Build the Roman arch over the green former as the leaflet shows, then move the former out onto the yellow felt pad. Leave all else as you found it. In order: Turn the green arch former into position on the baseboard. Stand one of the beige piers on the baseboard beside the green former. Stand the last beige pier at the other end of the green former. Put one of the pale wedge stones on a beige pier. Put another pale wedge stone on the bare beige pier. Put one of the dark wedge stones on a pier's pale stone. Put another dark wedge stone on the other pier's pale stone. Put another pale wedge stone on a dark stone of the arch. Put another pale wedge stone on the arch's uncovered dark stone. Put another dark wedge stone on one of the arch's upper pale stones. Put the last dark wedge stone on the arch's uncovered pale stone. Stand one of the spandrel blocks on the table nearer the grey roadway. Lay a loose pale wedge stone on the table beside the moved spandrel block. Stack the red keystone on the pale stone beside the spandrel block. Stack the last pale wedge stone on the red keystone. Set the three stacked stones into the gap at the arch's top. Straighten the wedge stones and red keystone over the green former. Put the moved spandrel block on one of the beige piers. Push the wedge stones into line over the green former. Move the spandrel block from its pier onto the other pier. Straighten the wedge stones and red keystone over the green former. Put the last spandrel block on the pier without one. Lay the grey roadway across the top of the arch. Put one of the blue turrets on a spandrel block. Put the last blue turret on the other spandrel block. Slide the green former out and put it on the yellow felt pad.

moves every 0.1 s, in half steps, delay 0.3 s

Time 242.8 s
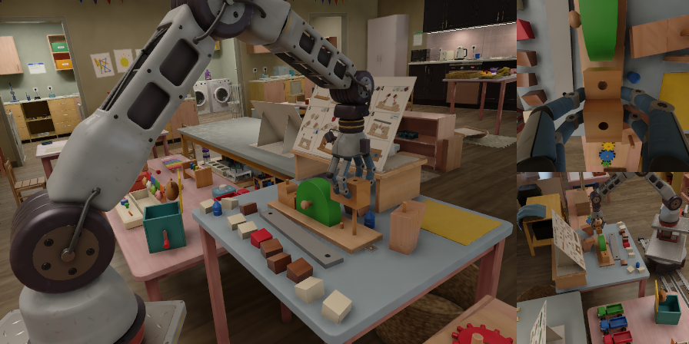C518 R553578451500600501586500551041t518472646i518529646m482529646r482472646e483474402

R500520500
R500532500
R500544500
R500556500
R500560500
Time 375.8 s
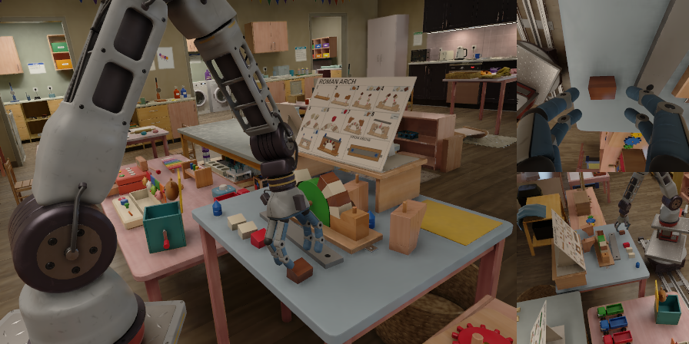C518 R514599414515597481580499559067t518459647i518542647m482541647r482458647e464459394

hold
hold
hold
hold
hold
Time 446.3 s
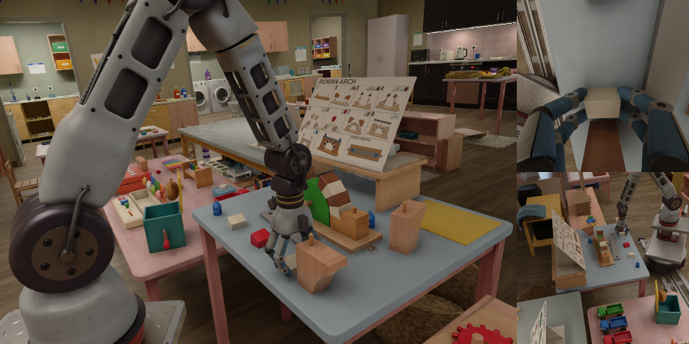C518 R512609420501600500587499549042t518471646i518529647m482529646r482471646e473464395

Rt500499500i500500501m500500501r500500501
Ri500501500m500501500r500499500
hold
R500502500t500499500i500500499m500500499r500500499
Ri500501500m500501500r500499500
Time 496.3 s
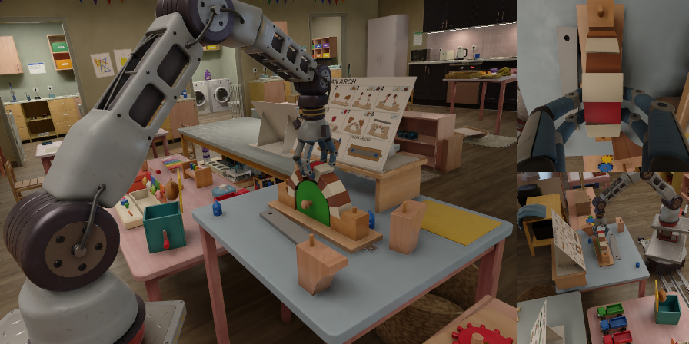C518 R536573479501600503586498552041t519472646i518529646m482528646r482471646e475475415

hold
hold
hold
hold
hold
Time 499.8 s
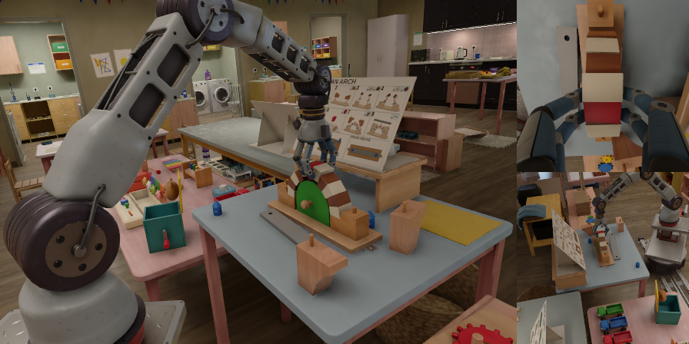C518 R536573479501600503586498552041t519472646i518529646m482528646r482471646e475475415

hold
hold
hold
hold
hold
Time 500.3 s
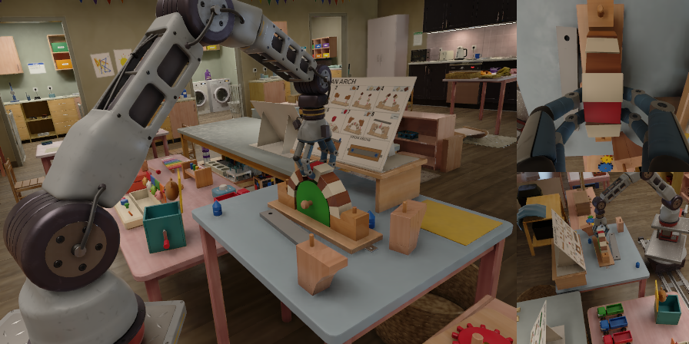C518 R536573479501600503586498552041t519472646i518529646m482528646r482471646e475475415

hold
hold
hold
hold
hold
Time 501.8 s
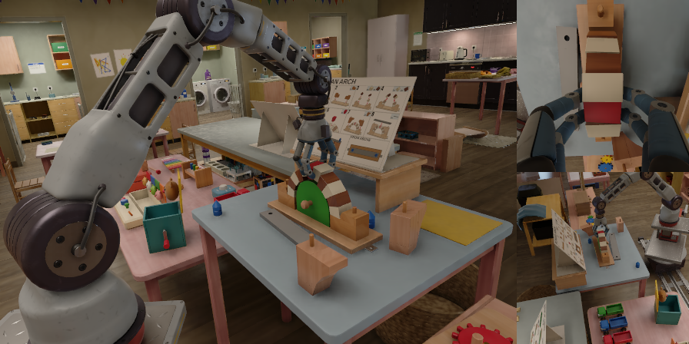C518 R536573479501600503586498552041t519472646i518529646m482528646r482471646e475475415

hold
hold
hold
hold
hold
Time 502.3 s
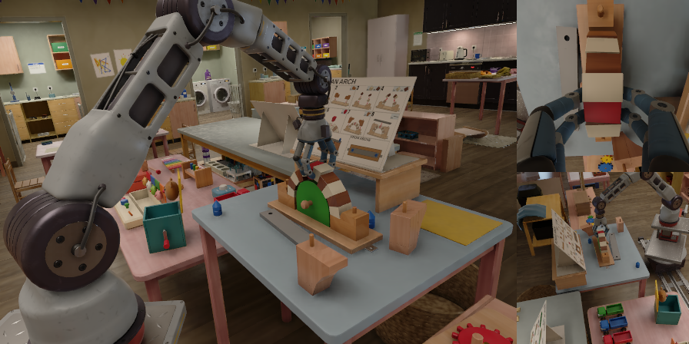C518 R536573479501600503586498552041t519472646i518529646m482528646r482471646e475475415

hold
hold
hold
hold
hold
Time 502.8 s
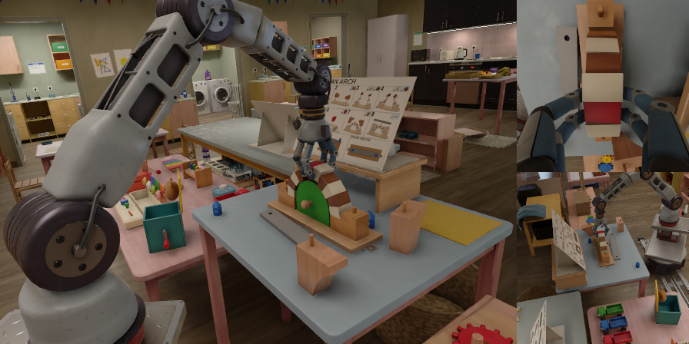C518 R536573479501600503586498552041t519472646i518529646m482528646r482471646e475475415

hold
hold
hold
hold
Rm500461484
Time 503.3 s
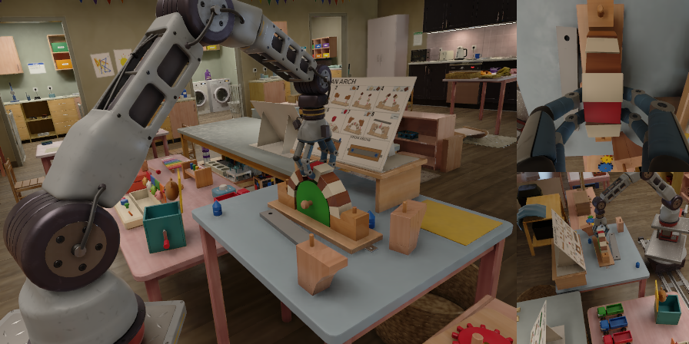C518 R536573479501600503586498552041t519472646i518529646m482528646r482471646e475475415

hold
hold
hold
hold
hold
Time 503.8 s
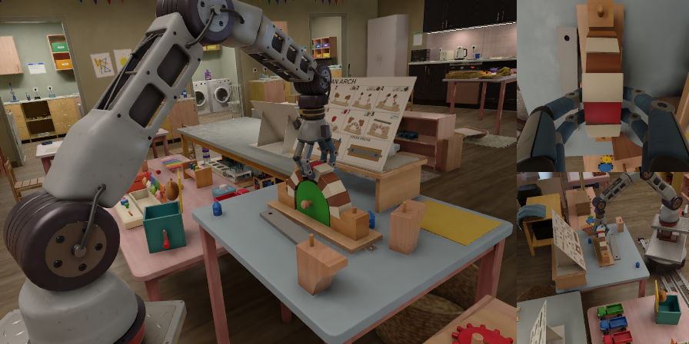C518 R536573479501600503586498552041t519472646i518529646m482528646r482471646e475475415

hold
Rt500516495i500476493m500477493r500523493
Rt500502500i500497500m500498500r500502500
Rt500499500i500501500m500501500r500499500
hold
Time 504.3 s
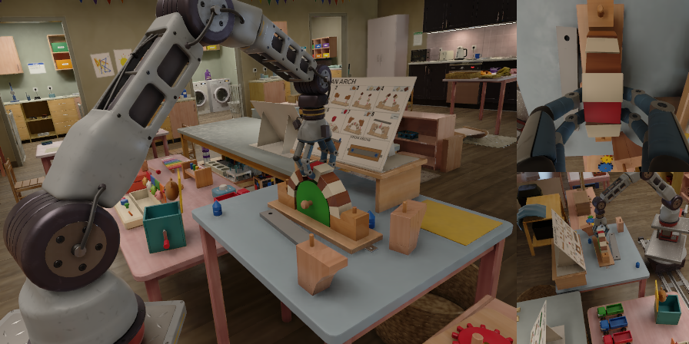C518 R536573479501600503586498552041t519472646i518529646m482529646r482471646e475475415

Rt500500499
Rt500499500i500500499m500500499r500500499
Rt500496500i500503500m500503500r500496500
Rt500491500i500508500m500509500r500491500
Rt500490500i500510500m500511500r500489500
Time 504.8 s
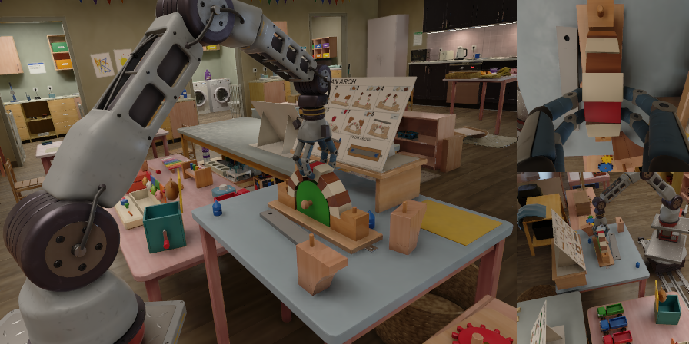C518 R536573479501600503586498551046t519469646i518532646m482531646r482469646e475475415

R500496500i500507500m500508500r500493500
R501480498501500502500
R503464497507500504500t500499501
R512454481516500509500
R521454465525502514500
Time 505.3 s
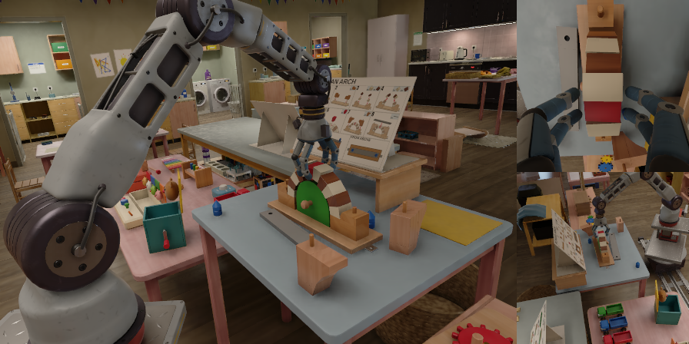C518 R536572479501600503586498552066t519459646i518541646m482541646r482459646e475475414

R531468447530502519500
R535488440532502520500
R531512447528500517500
R521528465523500513500
R512532483514500508500
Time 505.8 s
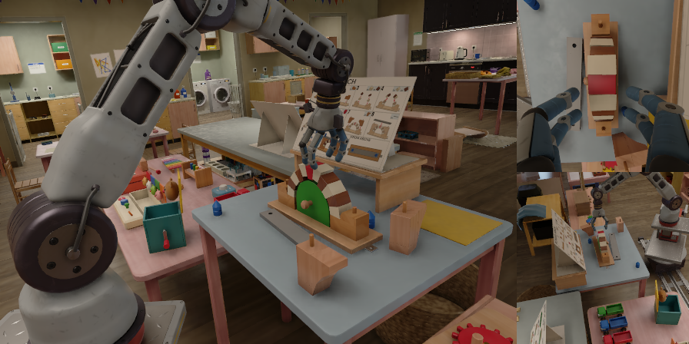C518 R542563470488596524586498550067t519459647i518541646m482542646r482459646e478470402

R504526493506500506500
R498514499
R500508500
R500502500
hold
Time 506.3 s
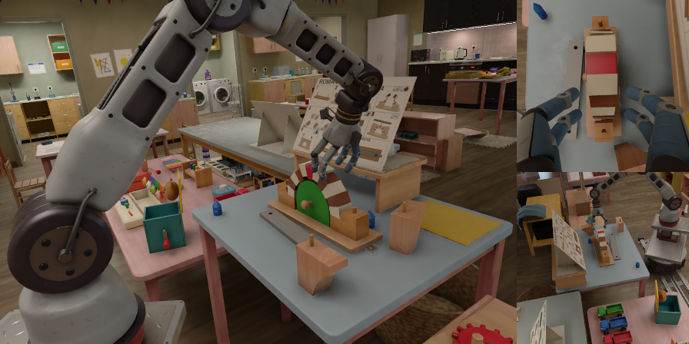C518 R545569465481592535587499550067t519459647i518541646m482542646r482459646e483472399

hold
hold
hold
hold
hold
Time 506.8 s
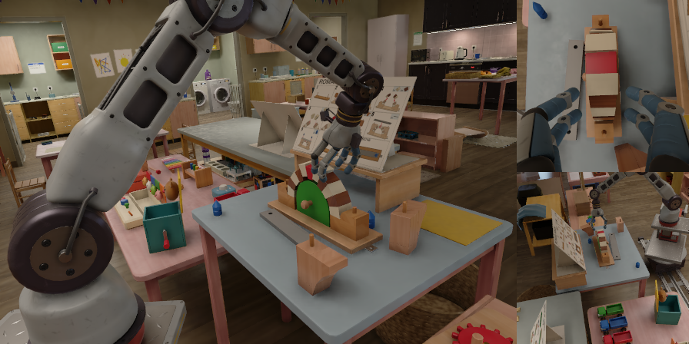C518 R545569465481592534587499550067t519459647i518541646m482542646r482459646e483472399

hold
hold
hold
hold
R500502500i500500501m500500501r500501501
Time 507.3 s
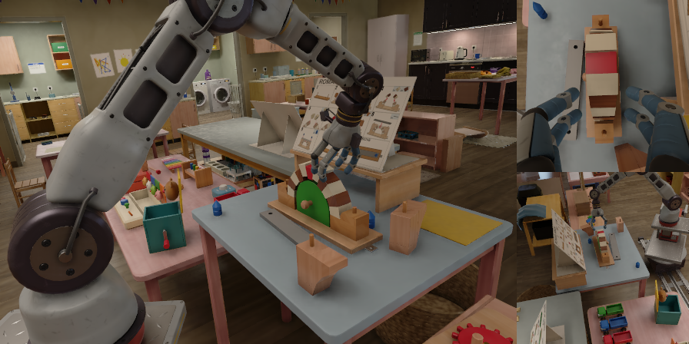C518 R545569465481592534587499550067t519459647i518541646m482542646r482459646e483472399

R500512500t500504500i500496501m500496501r500504501
R500526500t500505500i500495500m500495500r500505500
R500536500t500505500i500495500m500495500r500505500
R499536502t500505500i500495500m500495500r500505500
R499530502t500505500i500495500m500495500r500505500
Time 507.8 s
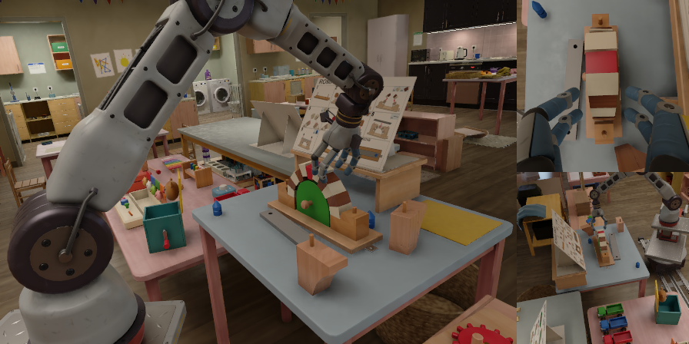C518 R545572465481592534587499550061t519462647i518539647m482539647r482462647e484473399

R500522500t500505500i500495500m500495500r500505500
R500516500t500506500i500495500m500495500r500505500
R500510500t500506500i500495500m500495500r500505500
Rt500501500i500495500m500495500r500505500
Rt500503499i500496499m500496499r500504499
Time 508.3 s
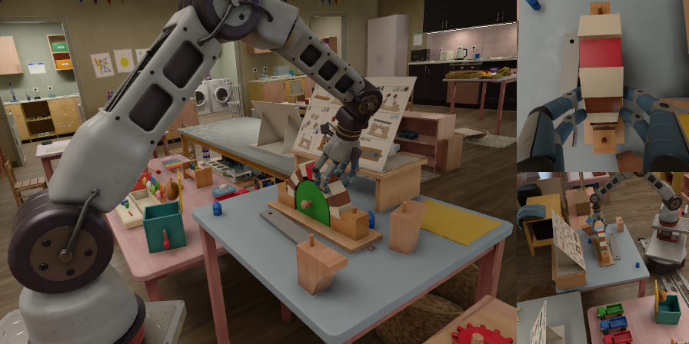C518 R545579466481592534587499550047t519469647i518532647m482532647r482469647e486475401

Rt500510497i500487497m500487497r500513497
Rt500517495i500479493m500479493r500522493
Rt500518494i500476492m500476492r500524492
hold
R501500498t500517495m500477493r500523493
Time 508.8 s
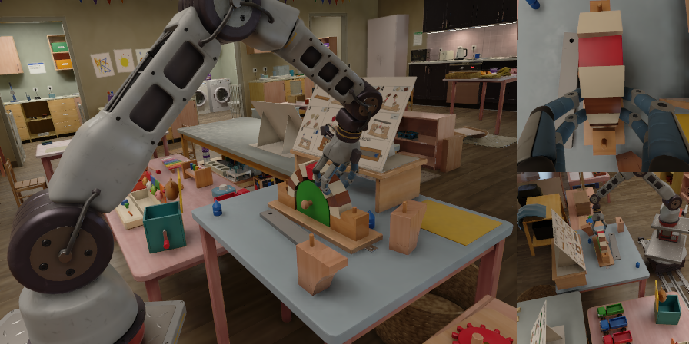C518 R545579466481592534587499550042t519471646i518529646m482529646r482471646e486476401

R501498498
R501498496
R501496496
hold
R502498499
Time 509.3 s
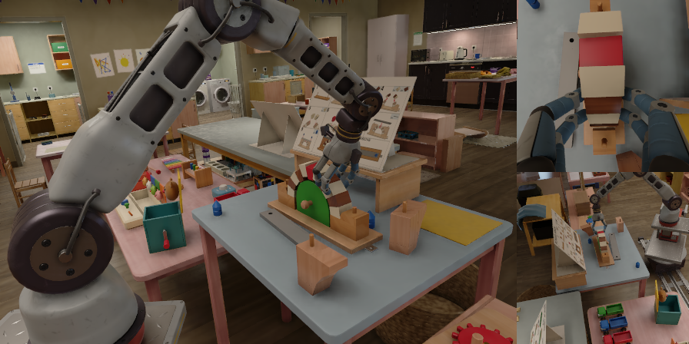C518 R545579465481592534587499550042t519472646i518529646m482529646r482471646e486475400

R502500499
hold
hold
hold
hold
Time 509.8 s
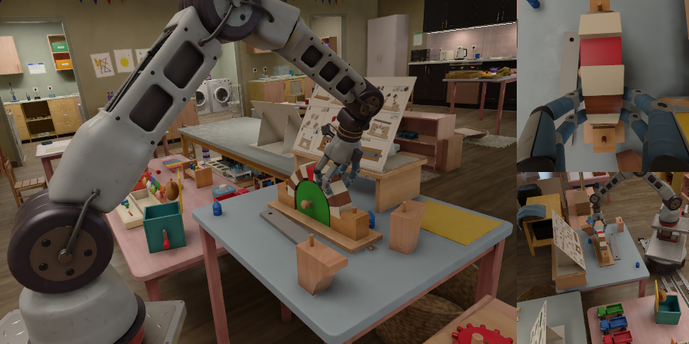C518 R545579465481592534587499550042t519472646i518529646m482529646r482471646e486475400

hold
hold
hold
hold
hold
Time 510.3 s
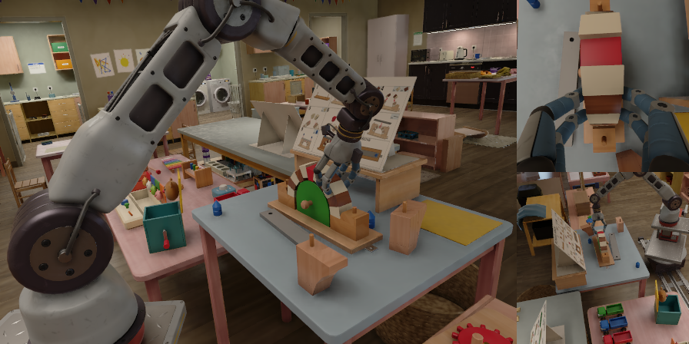C518 R545579465481592534587499550042t519472646i518529646m482529646r482471646e486475400

hold
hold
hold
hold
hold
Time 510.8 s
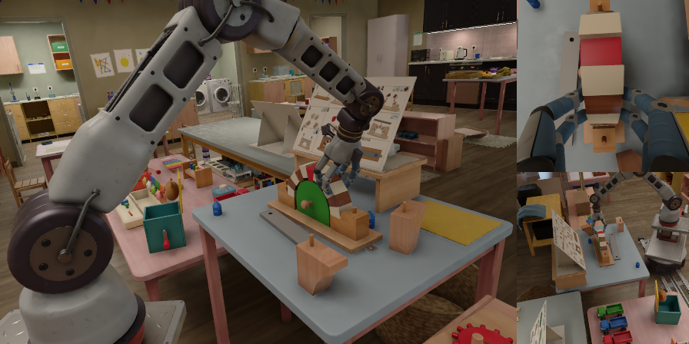C518 R545579465481592534587499550042t519472646i518529646m482529646r482471646e486475400

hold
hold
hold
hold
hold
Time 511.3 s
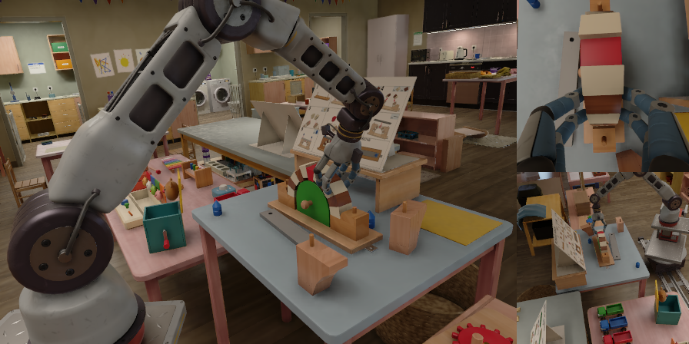C518 R545579465481592534587499550042t519472646i518529646m482529646r482471646e486475400

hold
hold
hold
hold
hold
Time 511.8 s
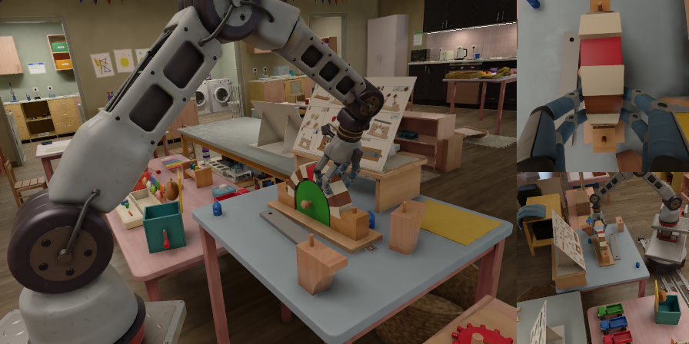C518 R545579465481592534587499550042t519472646i518529646m482529646r482471646e486475400

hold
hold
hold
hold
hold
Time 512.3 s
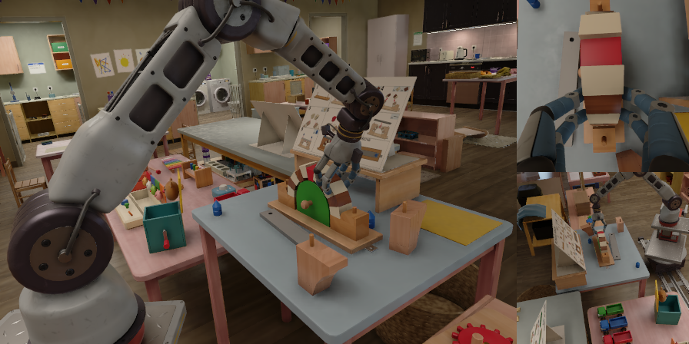C518 R545579465481592534587499550042t519472646i518529646m482529646r482471646e486475400

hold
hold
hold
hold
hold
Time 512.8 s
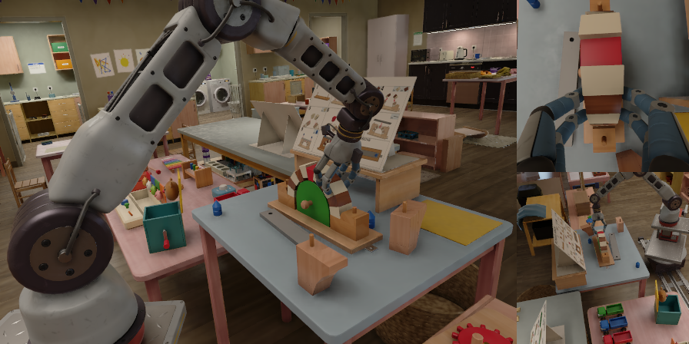C518 R545579465481592534587499550042t519472646i518529646m482529646r482471646e486475400

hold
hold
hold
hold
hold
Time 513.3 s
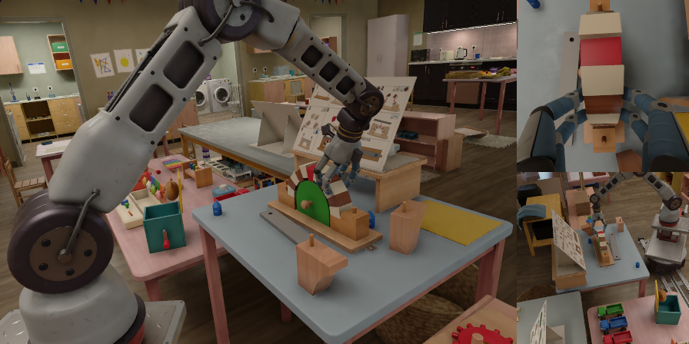C518 R545579465481592534587499550042t519472646i518529646m482529646r482471646e486475400

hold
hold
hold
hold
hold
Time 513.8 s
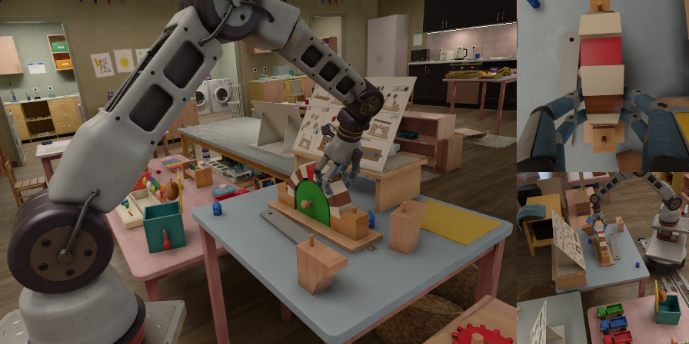C518 R545579465481592534587499550042t519472646i518529646m482529646r482471646e486475400

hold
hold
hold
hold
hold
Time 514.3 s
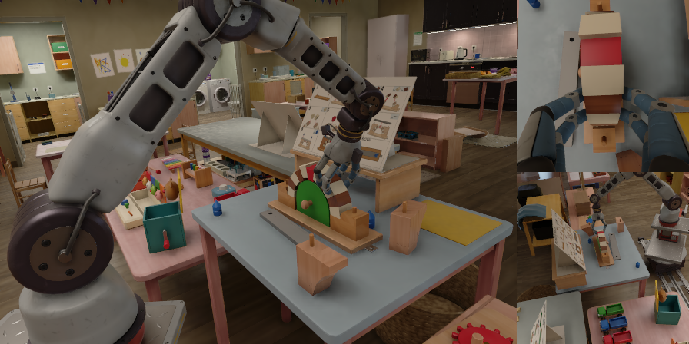C518 R545579465481592534587499550042t519472646i518529646m482529646r482471646e486475400

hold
Rt500511497i500484496m500484496r500515496
Rt500503499i500496499m500496499r500504499
Rt500499500i500501500m500501500r500499500
hold
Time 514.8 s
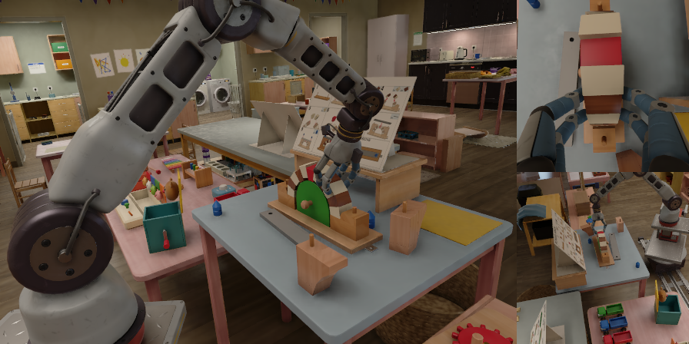C518 R545579465481592534587499550042t519472646i518530646m482529646r482471646e486475400

Rt500499500
Ri500501500m500501500r500499500
Rt500497500i500503500m500503500r500497500
R500496500t500492500i500508500m500508500r500492500
R500482500502500499500t500490500i500510500m500510500r500490500
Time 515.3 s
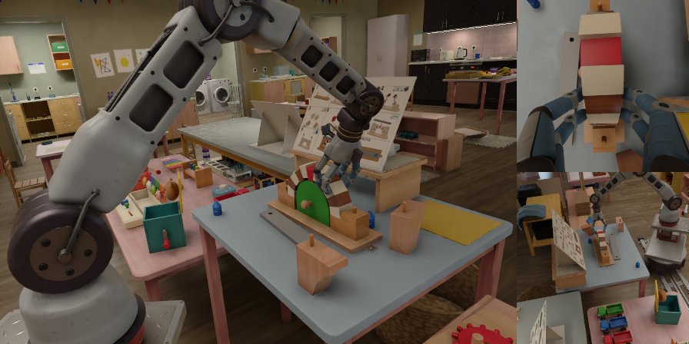C518 R545579465481592534587499550047t519469646i518532646m482531646r482469646e486475400

R497468503506500500500t500489500i500511500m500511500r500488500
R490458512515500505500t500489500i500511500m500511500r500489500
R485456523524500509500t500490500i500509500m500510500r500490500
R482454532530500511500i500506500
R478454537534498512500
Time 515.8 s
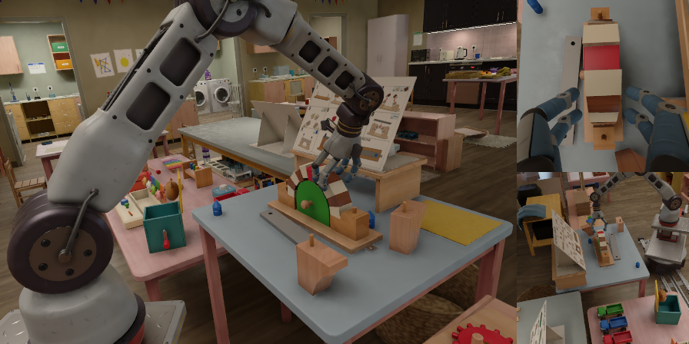C518 R544573466480590539587497550073t519455646i518544646m482544646r482456646e485473398

R478454539536498513500
R478456537534498512500
R479464533530498511500
R483474528525498508500
R488492519515498507500
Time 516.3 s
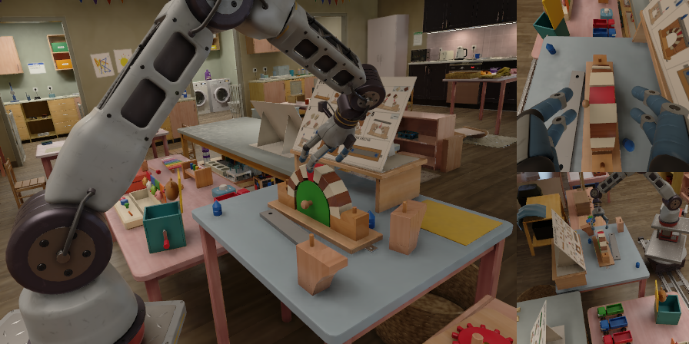C518 R538561476471573562587492549085t519449646i518550647m482551646r482450646e484471396

R495506511507498504500
R499510504503500503500
R499506502
hold
hold
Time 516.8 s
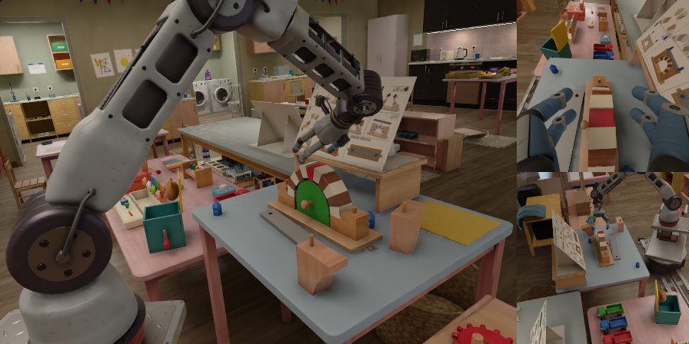C518 R536559480467563570586491550085t519449646i518550647m482551646r482450646e485472396

hold
hold
hold
hold
hold
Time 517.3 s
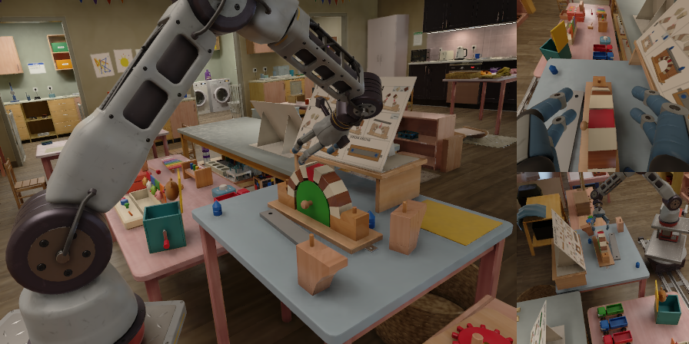C518 R536559480467563570586491549085t519449646i518550647m482551646r482450646e485472396

hold
hold
hold
hold
hold
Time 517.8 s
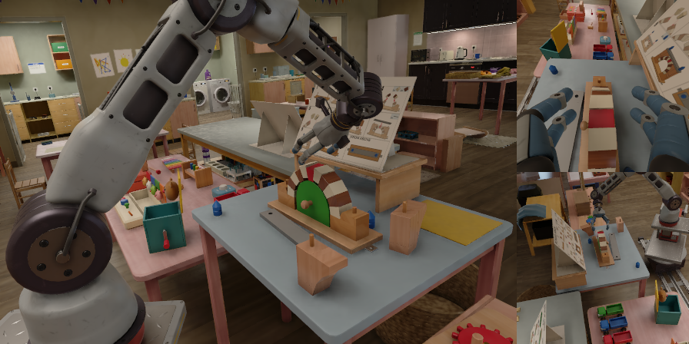C518 R536559480467563570586491549085t519449646i518550647m482551646r482450646e485472396

hold
hold
R501514498t500505500i500497500m500497500r500503500
R501526498501498502500t500509500i500494500m500494500r500507500
R501536498t500511500i500491500m500491500r500510500
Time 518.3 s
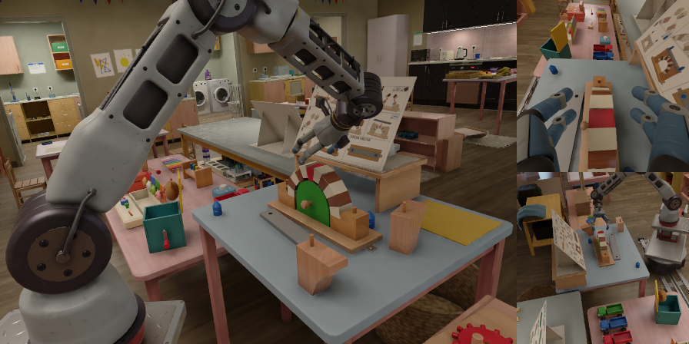C518 R536559480467563570586491549085t519449646i518550647m482551646r482450646e485472396

R501534498t500509500i500489500m500489500r500511500
R500530500i500489500m500488500r500511500
R500524500t500506500i500488500m500488500r500511500
R500516500502500501500t500508500i500489500m500489500r500511500
R500510500t500510500i500495500m500495500r500505500
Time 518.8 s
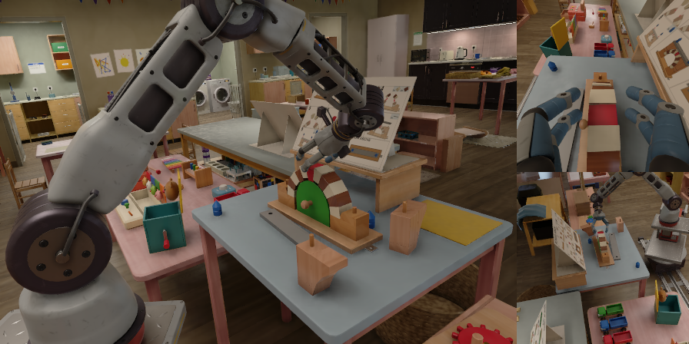C518 R536566480465562570586491550060t519462646i518538647m482538646r482462646e488476398

Rt500505500i500496500m500496500r500504500
Rt499500500m500498500r500502500
Rt500502499i500492498m500492498r500508498
Rt500509498i500485496m500483496r500516496
R500500500498500501500t500515496i500479493m500475493r500524493
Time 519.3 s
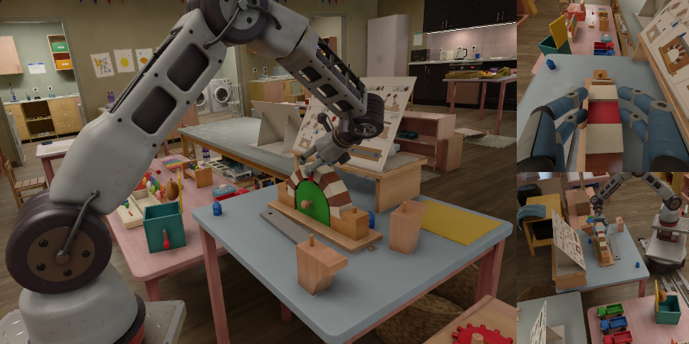C518 R536569480465562571586491550041t518471646i518528647m482531647r482470647e489477398

R500498500496500505500t500511497m500476493
R502496501498500508500t500493502i500512503m500498500r500502500
R502496501498500508500i500518506m500497500
R502498501498500506500r500503500
R501498502498500506500r500505500
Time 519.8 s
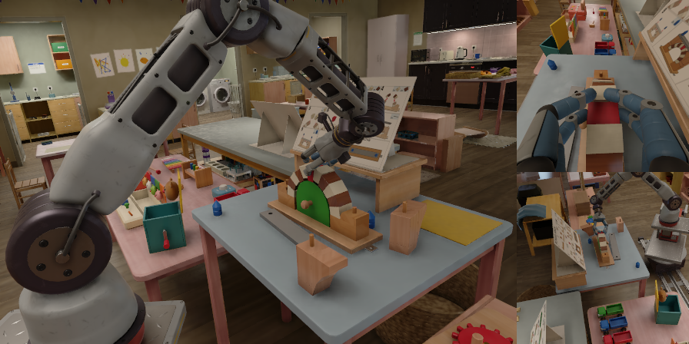C518 R536569480463562570586495550022t518478645i518516643m482530647r482470647e490478398

Rm500495500
Rm500494499r500506499
Rr500507499
Rm500493499
Rm500493499r500508499
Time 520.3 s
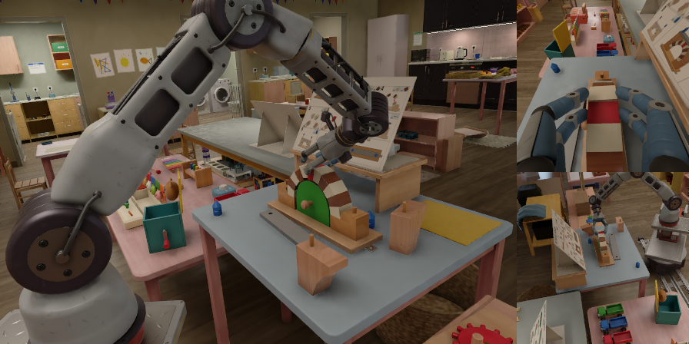C518 R536568480461561569587499550038t518473646i518527647m482530647r482470647e491479399

Rm500492499
Rr500508499
Rm500491498r500509498
hold
Rm500490498r500510498
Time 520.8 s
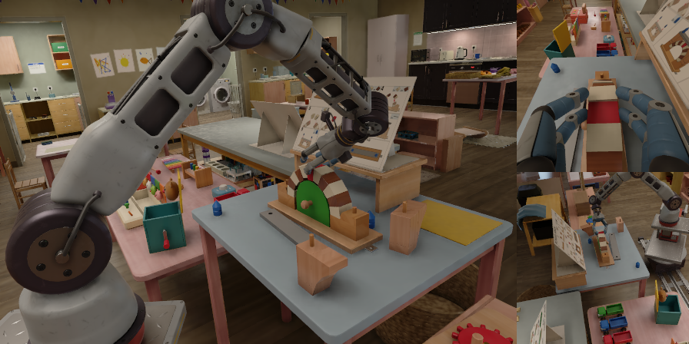C518 R536568480461561569587498550038t518473646i518527647m482530647r482470647e491479399

hold
Rm500489497r500511497
hold
hold
Rm500488497r500512497
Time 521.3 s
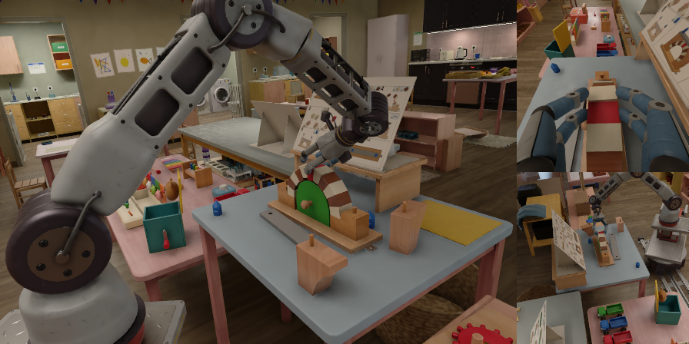C518 R536568480461561569586498550038t518473646i518527647m482530647r482470647e491479399

hold
Rm500487497r500513497
hold
hold
Rm500486497r500514497
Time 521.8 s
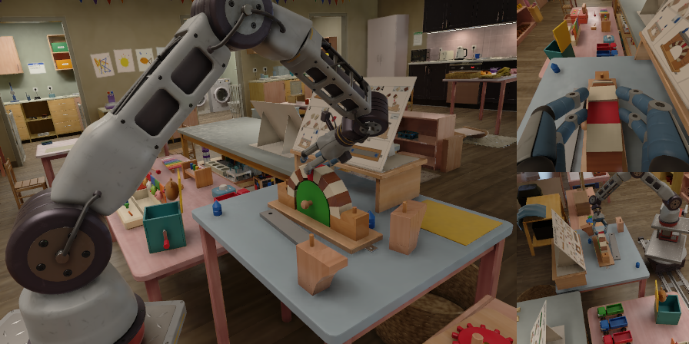C518 R536568480461561569586498550038t518473646i518527647m482529647r482471647e491479399

hold
Rm500485496r500515496
hold
hold
Rm500484496r500516496
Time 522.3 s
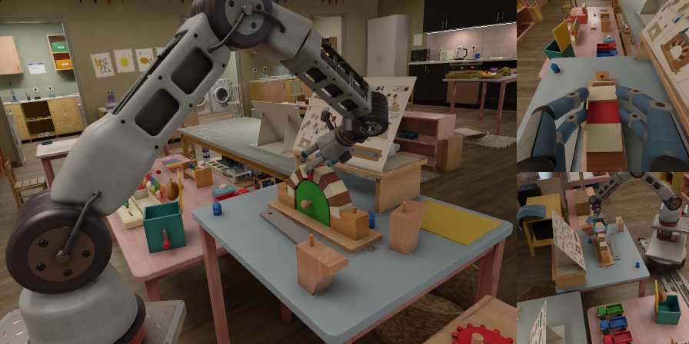C518 R536568480461561569586498550038t518473646i518527647m482529647r482471647e491479399

hold
Rm500483496
Rr500517496
hold
Rm500482495r500518495
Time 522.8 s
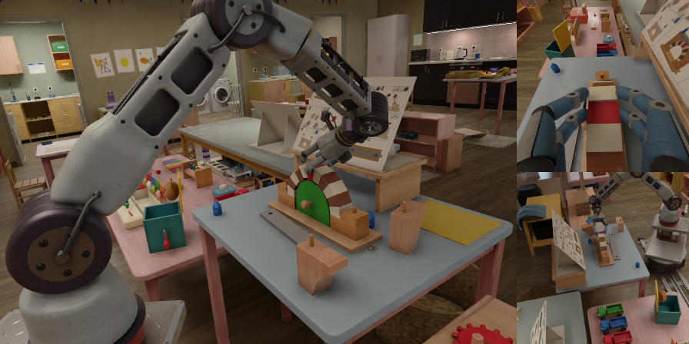C518 R536568480461561569587498550038t518473646i518527647m482529647r482471647e491479399

hold
hold
Rm500481495r500519495
hold
hold
